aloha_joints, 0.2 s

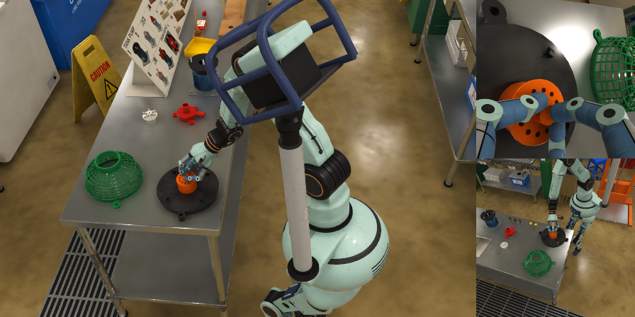R joints 5 28 129 108 39 -100, 461 105 911, 44 55 -71, 90 -25 36, 9, tips 0 -17 145, 1 2 137, -15 10 145. Torso joints 283. Base. Camera -429 855 2169, 45 -53 -72, -80 -60 -5
[0.090, 0.493, 2.255, 1.883, 0.681, -1.744, 0.06, 0.000, -0.017, 0.145, 0.001, 0.002, 0.137, -0.015, 0.010, 0.145, 0.283, 0.000, 0.000, 0.000]

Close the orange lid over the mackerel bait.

[0.086, 0.489, 2.251, 1.878, 0.673, -1.738, 0.00, 0.000, 0.001, 0.135, -0.007, -0.004, 0.132, 0.008, -0.005, 0.129, 0.283, 0.000, 0.000, 0.000]
